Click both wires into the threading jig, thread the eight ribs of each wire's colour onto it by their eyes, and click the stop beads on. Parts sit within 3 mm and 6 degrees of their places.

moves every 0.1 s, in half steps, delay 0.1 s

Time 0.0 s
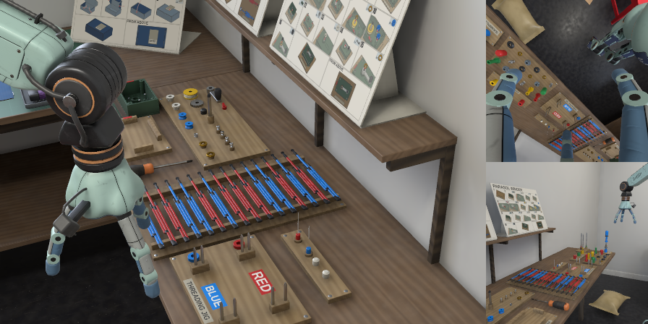C532 R452652434500600501434499575142t500418647i571541647m429541647e372559449

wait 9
R501502504500502500500t500501500i499500500m501500500
R500510525500512500500t500512500i490494500m510494500
R498520548500524500500
R498530573500530500500t500510499i491495499m509495499
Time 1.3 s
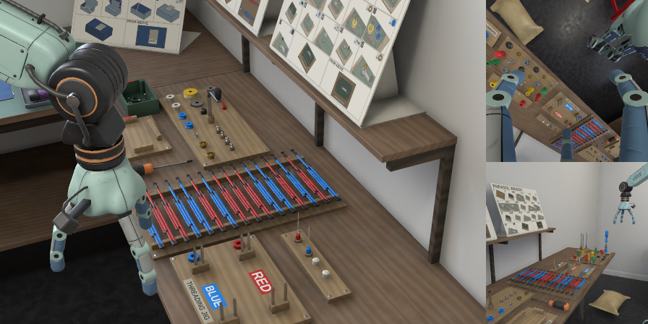C532 R452653436500600501437499578140t500422647i568539647m432539647e372560450

R499534589500532500500t500507499i491495499m509495499
R497538594500532500500t500506500i490495500m510495500
R497538594503530499500t500505500i490494500m510494500
R497538594503530499500t500506500i489494500m511494500
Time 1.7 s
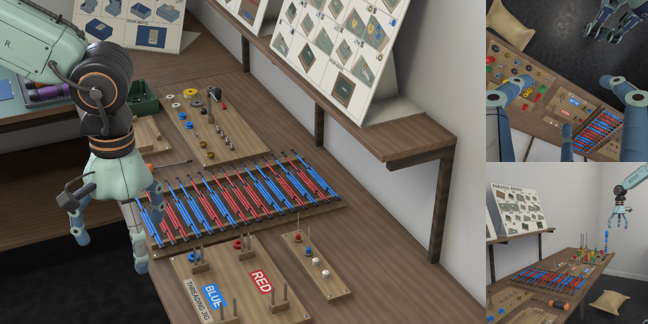C532 R451661456499600500460500592109t500435647i553531647m447531647e373560453

R497538594503530499500t500507500i490494500m510494500
R499538597503530499500t500508500i490494500m510494500
R499538597502530501500t500509500i490494500m510494500
R497538594502530501500t500509500i490494500m510494500
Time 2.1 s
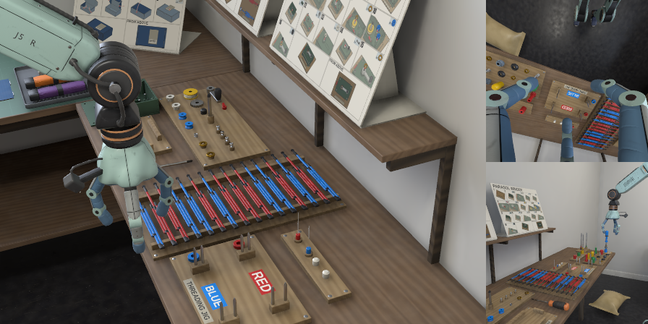C532 R450668474500600500479500598087t500443647i542525647m458525647e377562458

R497540594503530499500t500509500i490494500m510494500
R497540594503530499500t500511500i490494500m510494500
R499538595503532499500t500512500i489494500m511494500
R499534584502532501500t500512500i489494500m511494500
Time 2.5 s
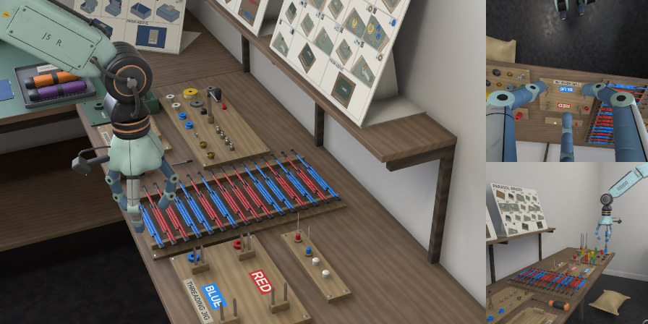C532 R450678497500600500504500600057t500457647i529517647m471517647e384566466

R498530573502532501500t500512500i491495500m509494500
R499522552503530499500t500512500i495497500m505497500
R498514535503528499500t500512500i497498500m503498500
R500506517500516500500t500503499i494497498m506497498
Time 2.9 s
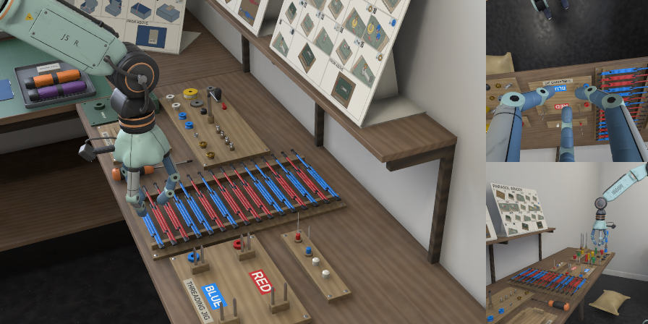C532 R449684511500600500528500596032t500472647i519511647m481511647e389571474

R501502504500506500500t500512495i482489491m518490491
Rt500504499i495497498m505497498
Rt500512496i489494494m511494494
Rt500496502i507504503m493504503
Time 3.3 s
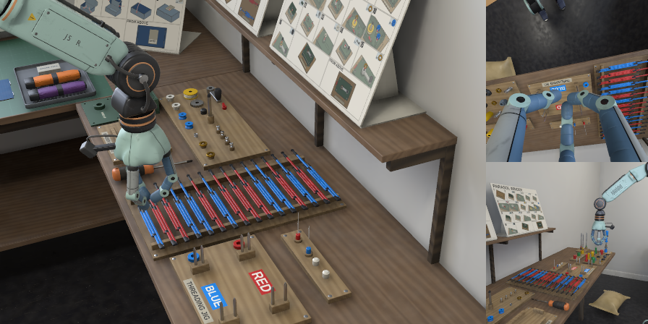C532 R449684513500600500533500594008t500482644i508505642m492505642e389572475

Rt500497502i510505504m490505504 B505503496
Rt500495503 B514509488
B524516479
B533521472
